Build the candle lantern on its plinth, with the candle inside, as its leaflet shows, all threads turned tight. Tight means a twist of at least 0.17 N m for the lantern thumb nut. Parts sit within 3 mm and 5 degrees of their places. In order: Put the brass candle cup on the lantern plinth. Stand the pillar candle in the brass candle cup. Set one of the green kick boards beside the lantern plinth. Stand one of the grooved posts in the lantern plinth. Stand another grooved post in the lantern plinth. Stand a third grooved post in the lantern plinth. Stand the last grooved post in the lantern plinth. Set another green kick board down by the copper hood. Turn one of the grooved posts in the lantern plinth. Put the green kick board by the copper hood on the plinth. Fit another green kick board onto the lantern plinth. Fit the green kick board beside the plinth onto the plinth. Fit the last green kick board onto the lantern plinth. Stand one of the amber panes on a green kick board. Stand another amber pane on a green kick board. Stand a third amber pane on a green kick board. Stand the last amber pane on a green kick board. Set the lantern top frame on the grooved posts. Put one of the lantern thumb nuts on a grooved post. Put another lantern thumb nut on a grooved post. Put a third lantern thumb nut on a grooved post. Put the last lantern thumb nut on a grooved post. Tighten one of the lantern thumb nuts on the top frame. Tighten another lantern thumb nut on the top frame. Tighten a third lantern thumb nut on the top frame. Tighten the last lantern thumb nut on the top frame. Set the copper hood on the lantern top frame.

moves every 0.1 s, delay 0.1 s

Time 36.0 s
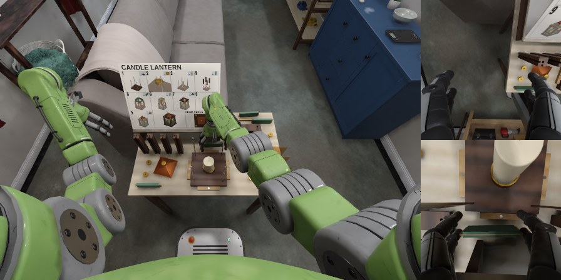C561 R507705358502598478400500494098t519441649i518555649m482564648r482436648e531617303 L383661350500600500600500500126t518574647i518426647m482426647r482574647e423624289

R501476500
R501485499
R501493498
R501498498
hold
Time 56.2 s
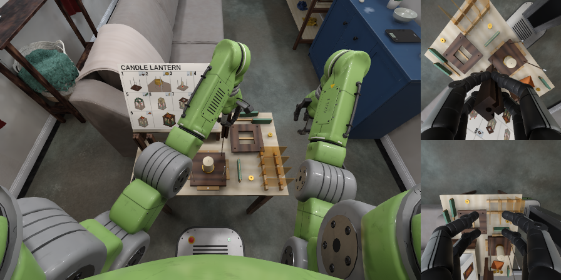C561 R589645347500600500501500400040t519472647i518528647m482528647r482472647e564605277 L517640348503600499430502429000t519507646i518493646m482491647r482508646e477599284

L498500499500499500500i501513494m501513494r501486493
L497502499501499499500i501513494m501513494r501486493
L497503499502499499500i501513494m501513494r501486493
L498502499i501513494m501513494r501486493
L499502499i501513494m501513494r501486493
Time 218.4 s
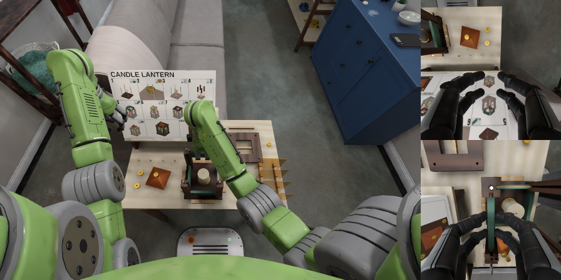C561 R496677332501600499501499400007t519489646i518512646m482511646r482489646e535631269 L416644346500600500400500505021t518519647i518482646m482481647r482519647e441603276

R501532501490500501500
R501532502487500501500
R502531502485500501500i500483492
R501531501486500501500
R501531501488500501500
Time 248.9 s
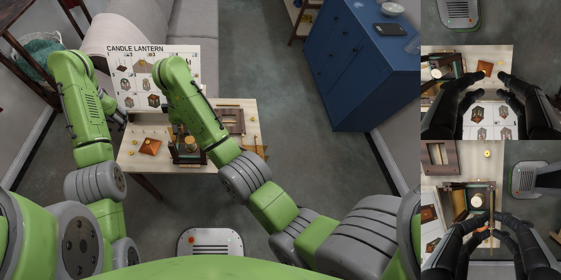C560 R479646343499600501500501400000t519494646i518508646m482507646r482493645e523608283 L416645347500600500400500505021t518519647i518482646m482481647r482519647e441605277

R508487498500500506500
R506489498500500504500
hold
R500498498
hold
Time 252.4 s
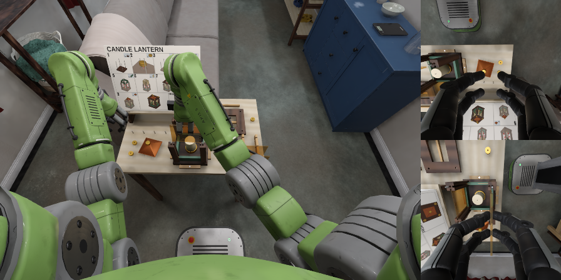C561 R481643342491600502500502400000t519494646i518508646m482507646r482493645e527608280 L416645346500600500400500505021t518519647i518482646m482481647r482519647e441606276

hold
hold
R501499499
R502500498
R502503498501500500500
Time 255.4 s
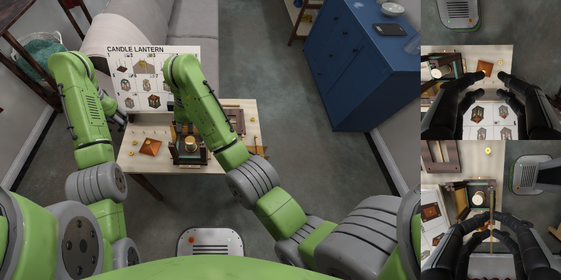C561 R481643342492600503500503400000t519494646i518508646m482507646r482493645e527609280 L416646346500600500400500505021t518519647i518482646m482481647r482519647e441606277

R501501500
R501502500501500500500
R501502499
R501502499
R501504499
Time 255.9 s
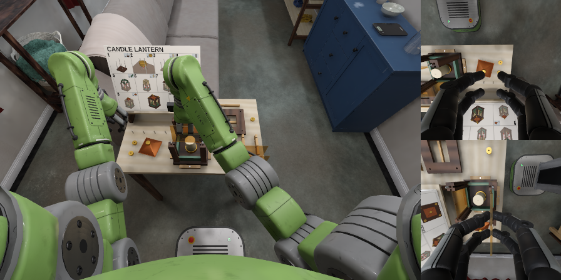C561 R481644342492600503500503400000t519494646i518508646m482507646r482493645e527609280 L416646346500600500400500505021t518519647i518482646m482481647r482519647e441606277

R502506499
R503507499
R505506499
R505508498
R504511499
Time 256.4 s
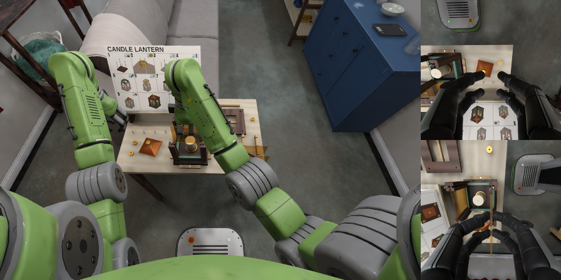C560 R482646343491600504500504400000t518494646i518508646m482507646r482493645e527611280 L416646346500600500400500505021t518519647i518482646m482481647r482519647e442606277

R500512499499500497500
R497512499499500494500
R496512499499500493500
R498511499500500495500
R500510498500500497500
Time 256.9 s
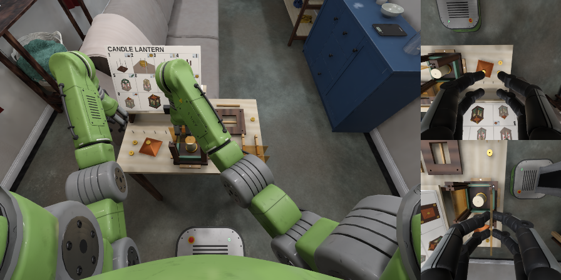C560 R479647343499600504500504400000t519494646i518508646m482507646r482493645e524609282 L416646347500600500400500505021t518519647i518482646m482481647r482519647e442606278

hold
hold
hold
R504503498499500502500
R507496499498500505500
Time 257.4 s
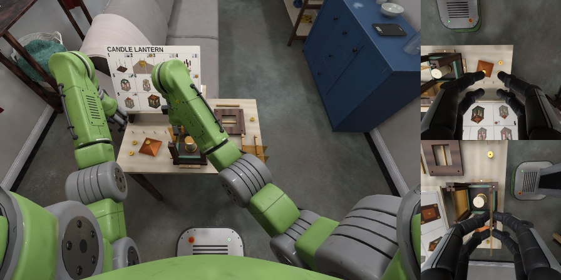C560 R478647343500600505500505400000t519494646i518508646m482507646r482493645e523609282 L416646347500600500400500505021t518519647i518482646m482481647r482519647e441606278

R508490499499500506500
R508486499500500506500
R506489497
hold
hold
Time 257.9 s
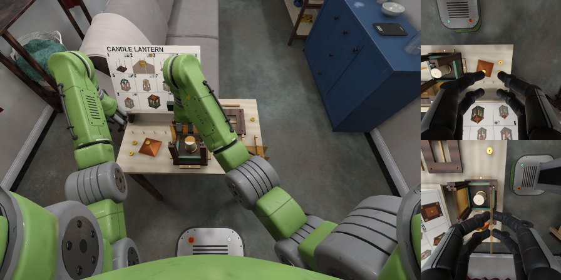C561 R481643342492600504500504400000t519494646i518508646m482507646r482493645e527609280 L416645346500600500400500505021t518519647i518482646m482481647r482519647e441606276

hold
hold
R501499500
R502500499
R503502498
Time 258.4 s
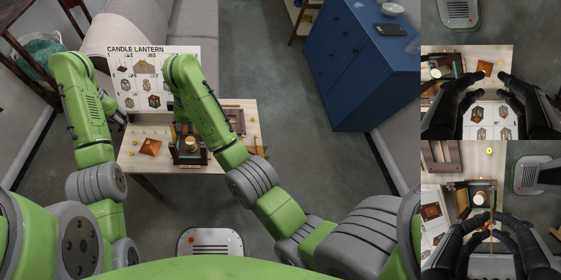C561 R481643342492600503500503400000t519494646i518508646m482507646r482493645e527609280 L416646346500600500400500505021t518519647i518482646m482481647r482519647e441606276

R503503498
R502502498
R501503498
R501505499
R502506499
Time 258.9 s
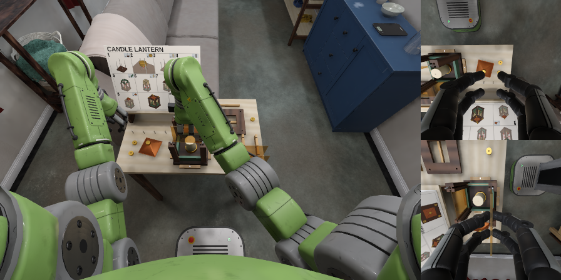C561 R482645342492600503500503400000t519494646i518508646m482507646r482493645e527610280 L416646346500600500400500505021t518519647i518482646m482481647r482519647e441606277

R504506499
R505507499
R505510499
R502512499500500498500
R498512499499500496500
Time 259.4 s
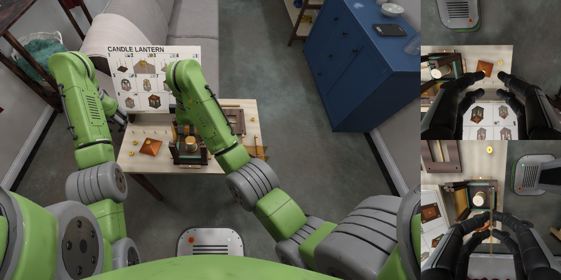C560 R482646343492600504500504400000t518494646i518508646m482507646r482493645e528612281 L416646346500600500400500505021t518519647i518482646m482481647r482519647e442606277

R497512499499500494500
R497511499499501494500
R499510499500500495500
hold
hold
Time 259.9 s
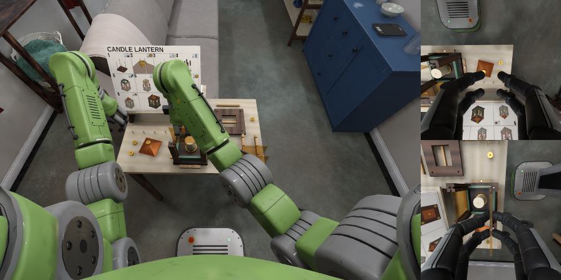C560 R479647343500600505501505400000t519494646i518508646m482507645r482493645e523609282 L416646347500600500400500505021t518519647i518482646m482481647r482519647e441606277

hold
hold
R504503498499500502500
R507496498498500505500
R508490498499500506500
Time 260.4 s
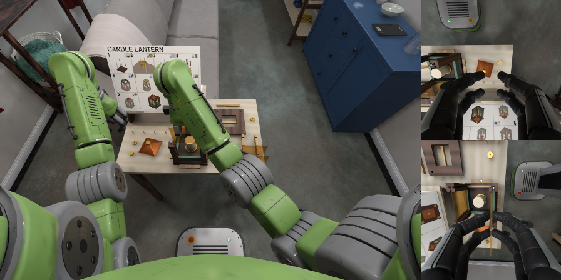C560 R480647343498600504501504400000t519494646i518508646m482507646r482493645e524609282 L416646347500600500400500505021t518519647i518482646m482481647r482519647e441606277

R508487499500500506500
R505489498
hold
hold
hold
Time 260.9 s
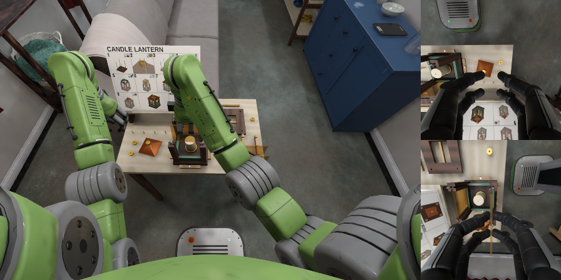C561 R481643342492600504500504400000t519494646i518508646m482507646r482493645e527609280 L416645346500600500400500505021t518519647i518482646m482481647r482519647e441606277

R499502499
R498503499
R499502498
hold
hold
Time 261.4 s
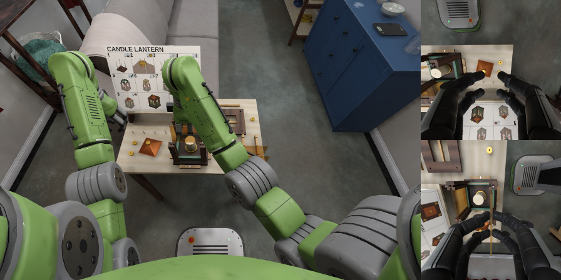C561 R481644342492600504501504400000t519494646i518508646m482507646r482493645e527610280 L416646346500600500400500505021t518519647i518482646m482481647r482519647e441606276

hold
R501499499
R501500499
R501504499
R501507499
R503507499
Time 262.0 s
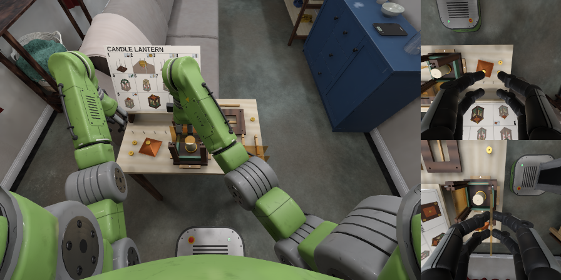C561 R481645342492600504500504400000t519494646i518508646m482507646r482493645e527610280 L416646346500600500400500505021t518519647i518482646m482481647r482519647e441606277

R505506499
R505509498
R504511499
R500512500500500497500
R497512500500500494500
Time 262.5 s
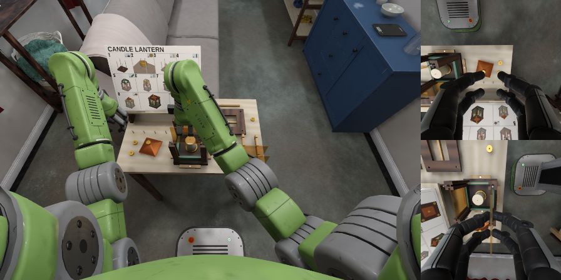C560 R481646343492600504501505400000t518494646i518508646m482507646r482493645e527612281 L416646346500600500400500505021t518519647i518482646m482481647r482519647e442606278

R497512499499500493500
R498511499499500495500
R500510498499500497500
hold
hold
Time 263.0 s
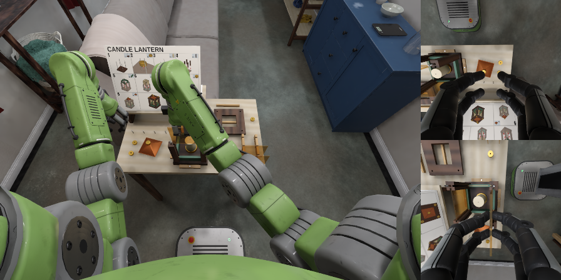C560 R478647343500600505501505400000t519494646i518508646m482507645r482493645e523609282 L416646347500600500400500505021t518519647i518482646m482481647r482519647e441606278

hold
R504503498499500502500
R507497498499500505500
R508491499500500506500
R508487499500500506500
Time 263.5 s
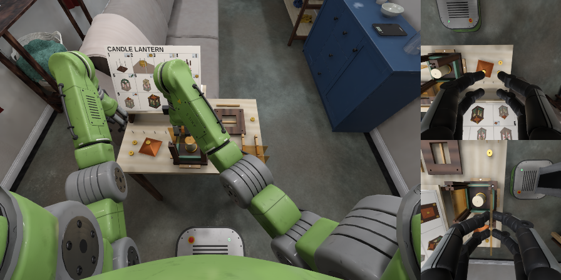C560 R479647342497600504501504400000t519494646i518508646m482507646r482493645e524610281 L416646346500600500400500505021t518519647i518482646m482481647r482519647e441606277

R505489498
hold
hold
hold
R502501499498500501500
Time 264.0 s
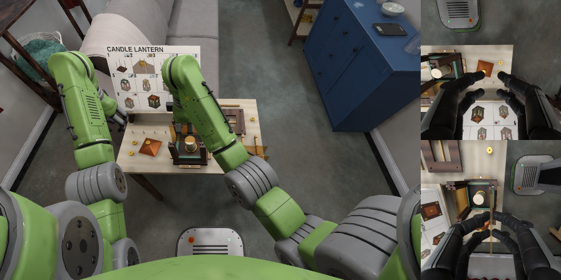C561 R480643342492600504501504400000t519494646i518508646m482507646r482493645e526609280 L416645346500600500400500505021t518519647i518482646m482481647r482519647e441606277

R503502499496500501500
R503502499
hold
hold
hold
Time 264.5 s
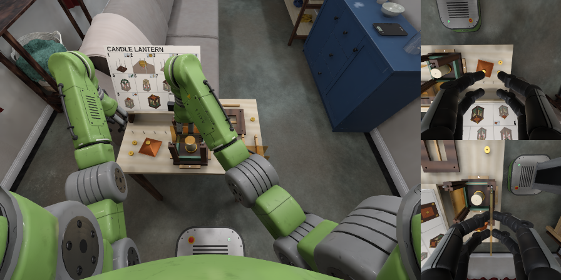C561 R481644342491600500501500400000t519494646i518508646m482507646r482493645e527609281 L416646346500600500400500505021t518519647i518482646m482481647r482519647e441606276

hold
hold
hold
R501499499499500500500
R501503499
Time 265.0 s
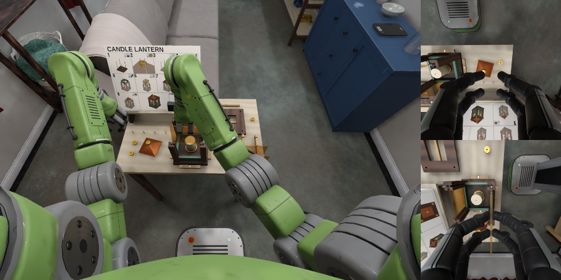C561 R481644342491600500501500400000t519494646i518508646m482507646r482493645e527609281 L416646346500600500400500505021t518519647i518482646m482481647r482519647e441606277

R502507498
R503508498
R504505499
R504505499
R502506499
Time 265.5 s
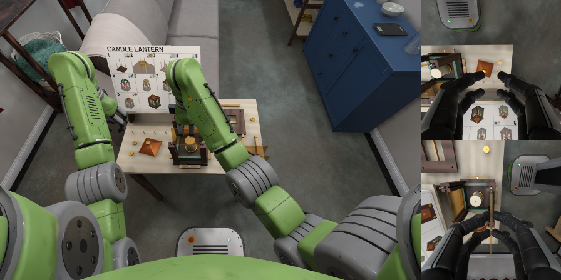C561 R482647342491600500501500400000t519494646i518508646m482507646r482493645e527611281 L416646346500600500400500505021t518519647i518482646m482481647r482519647e441606277

R498505499500500498500
R494502499501500495500
R493501498501500494500
R494500498500500494500
hold
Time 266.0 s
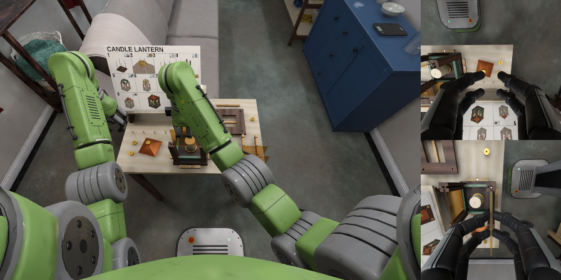C561 R479650342498600500501500400000t519494646i518508646m482507646r482493645e525610281 L416646346500600500400500505021t518519647i518482646m482481647r482519647e441606276

hold
hold
hold
R501499499
R500505499
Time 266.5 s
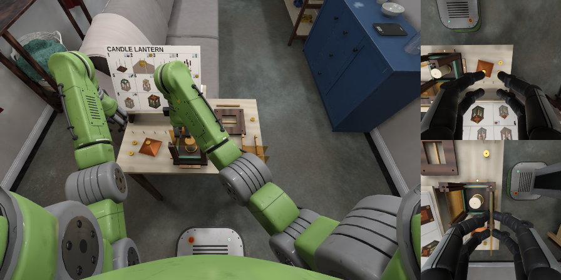C561 R479650342500600499501499400000t519494646i518508646m482507646r482493645e523609282 L416646346500600500400500505021t518519647i518482646m482481647r482519647e441606276

R500515499
R501523499
R501527498
R501528498
R501529498
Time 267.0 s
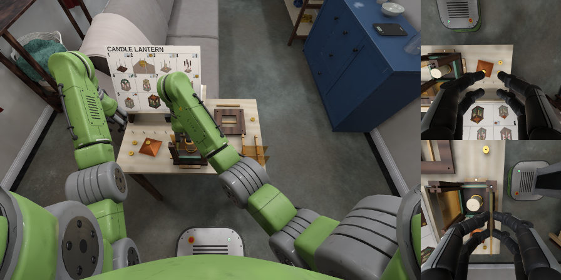C561 R479660342500600499501499400000t519494646i518508646m482507646r482493645e524614282 L416646346500600500400500505021t518519647i518482646m482481647r482519647e441606276

R502528499
R502528499
R501526499e501517499
R501523499e501514499
R501516499
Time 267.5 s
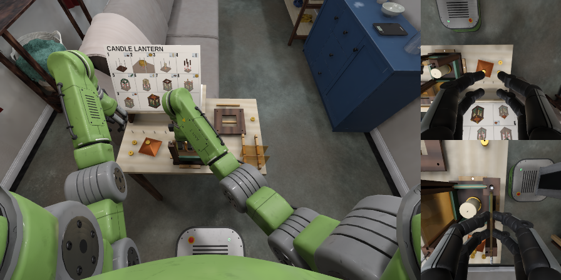C561 R479674342500600499501499400000t519494646i518508646m482507646r482493645e524621281 L416644346499600500400499505021t518519647i518482646m482481647r482519647e441605277

R501506499501501500500
hold
hold
hold
Rt500507497i500489495m500490496r500509496
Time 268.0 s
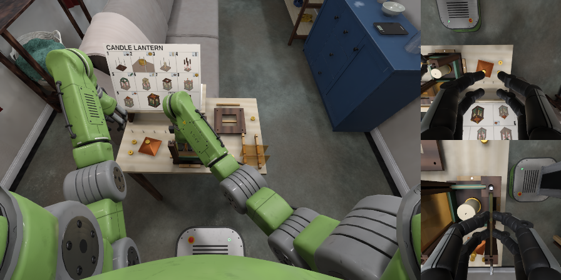C561 R479676342500600500500500400000t519494646i518508646m482507646r482493645e524623280 L416644346500600500400500505021t518519647i518482646m482481647r482519647e441605277

Rt500499500i500499500m500499500r500501500
Ri500501500m500501500r500499500
Rt500499500i500502500m500502500r500499500
Rt500499500i500502500m500502500r500498500
Rt500498500i500502500m500502500r500498500
Rt500492500i500506500m500507500r500493500
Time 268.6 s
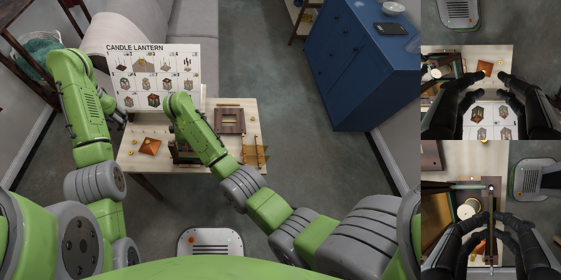C561 R479676342500600500500500400003t519491647i518511647m482510646r482490646e525623280 L416644346500600500400500505021t518519647i518482646m482481647r482519647e441605277

Rm500506500
Rr500495501
hold
hold
hold
R501491499
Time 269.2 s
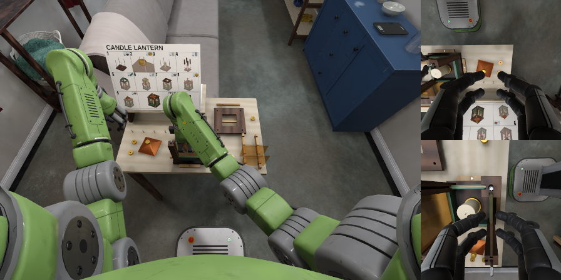C561 R479676342500600500500500400017t519484647i518516647m482516646r482484647e525623280 L416644346500600500400500505021t518519647i518482646m482481647r482519647e441605277

R501475499
R509462498
R522457497
R536461496
R547469495
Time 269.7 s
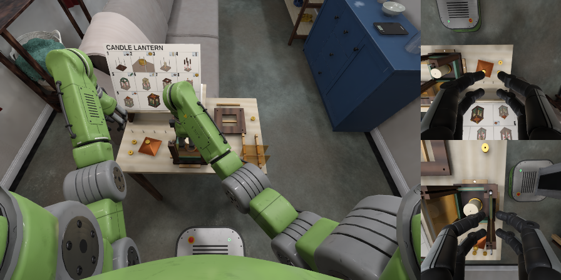C561 R483663341500600500500500400017t519484647i518517647m482516646r482484647e527619279 L416644346500600500400500505021t518519647i518482646m482481647r482519647e442605277

R555479495
R559487495
R560493495
R559498494499501499500
R559503494e522495483 Le500501501
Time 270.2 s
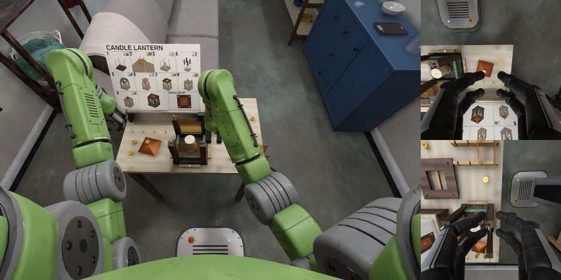C561 R509653339499600501500501400017t519484647i518517647m482516646r482484647e539615272 L416644346500600500400500505021t518519647i518482646m482481647r482519647e441605277

R559507494e520499485
R559512495e517504487
R557517495e515509488
R553524495e512510489
R548532495e510511490
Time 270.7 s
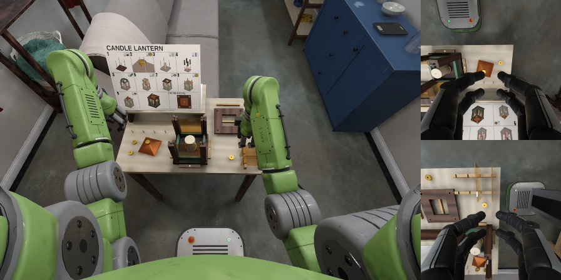C560 R539658337499600500499500400017t519484647i518517647m482516646r482484647e549616264 L416644346500600500400500505021t518519647i518482646m482481647r482519647e441605277

R537537496500501499500
R522537497
R509528498
R503514498
hold
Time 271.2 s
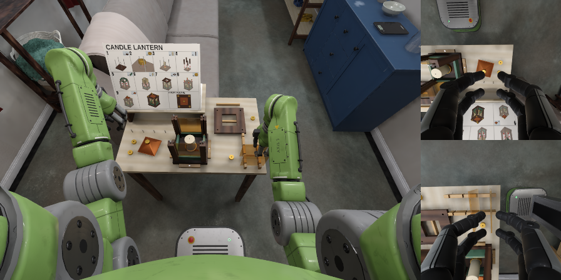C561 R554674336499600499498499400017t519484647i518517647m482516646r482484647e552623260 L416643346500600500400500505021t518519647i518482646m482481647r482519647e441605277

hold
hold
hold
hold
R499499500
hold
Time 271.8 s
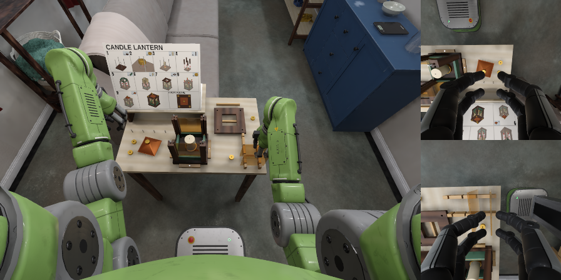C561 R554675336500600500498500400017t519484647i518517647m482516646r482484647e552623259 L416643346500600500400500505021t518519647i518482646m482481647r482519647e441605277

R500499499
hold
hold
R500509498
R499519498
R499526498
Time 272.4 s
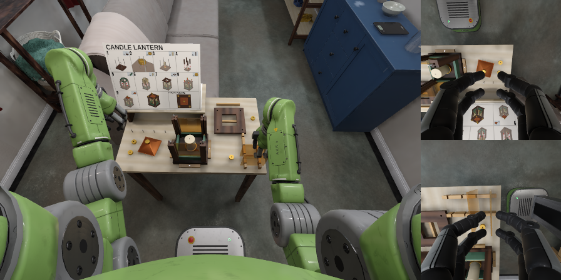C560 R554677335500600500498500400017t519484647i518517647m482516646r482484647e552624259 L416643346500600500400500505021t518519647i518482646m482481647r482519647e441605277

R500526499
R501524499
R500519499
R500511498
R500503499
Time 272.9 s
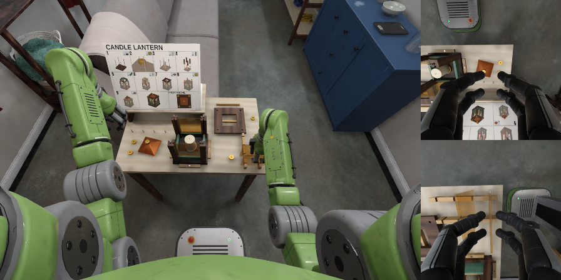C561 R554689335500600499498499400017t519484647i518517647m482516646r482484647e552629258 L416643346500600500400500505021t518519647i518482646m482481647r482519647e441605277

hold
hold
R502500499t500506500i500494500m500496500r500505500
hold
Rt500506500m500496501r500506500
R501499499t500506500i500494500m500496501r500506500
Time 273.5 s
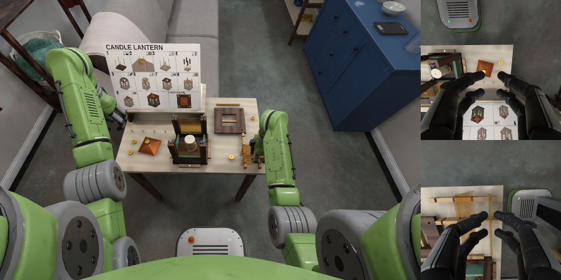C561 R554690335500600500498500400007t519489647i518512647m482513646r482487647e552629258 L416643346500600500400500505021t518519647i518482646m482481647r482519647e441605277

Rt500505500i500494500m500495500r500506500
Rt500505500i500494500m500494500r500506500
Rt500500499i500499499m500494499
R500498499t500505497i500492496m500494497r500506497
R500489499t500510495i500485493m500487494r500513493
R500478499t500515493i500479490m500481490r500520489
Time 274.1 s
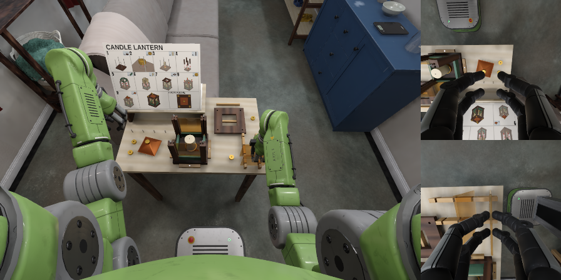C561 R554689335500600500498500400001t519492647i518509647m482509648r482492648e552629258 L416643346500600500400500505021t518519647i518482646m482481647r482519647e441605277

R500472499t500515493i500479489m500480490r500520489
R500473499i500479489
R500482500m500481490
R501492499
hold
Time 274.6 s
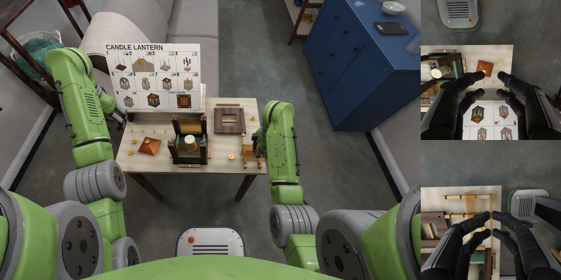C560 R554678335500600500498500400000t519494646i518508647m482508647r482494646e552625259 L416643346500600500400500505021t518519647i518482646m482481647r482519647e441605277

hold
R500500499
hold
R500490499500499500500
R499473500500497500500
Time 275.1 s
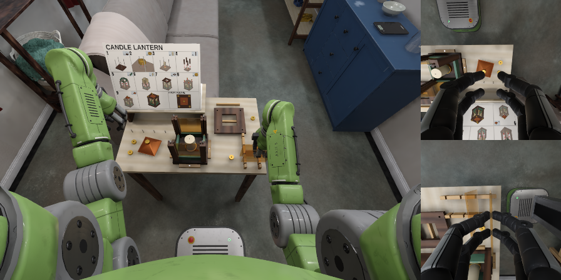C561 R554678335500600500498500400000t519494646i518508647m482508647r482494646e552625259 L416643346500600500400500505021t518519647i518482646m482481647r482519647e441605277

R493458505500491501500
R483451512500483501500
R473452520499478501500
R464459526499476501500
R459465529499475502500
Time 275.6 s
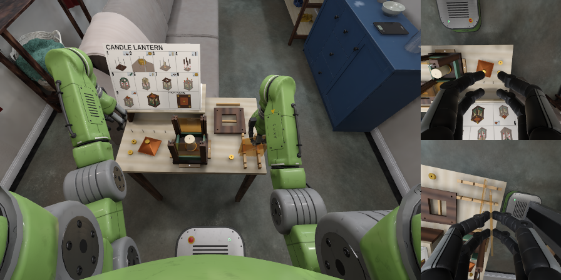C560 R546657342499600499523499403000t519494646i518508647m482508647r482494646e551615266 L416643346499600500400499505021t518519647i518482646m482481647r482519647e441605277

R455469529500475502500
R453472528500476502500
R451475525500476502500
R448477522500476502500
R446479519500476502500
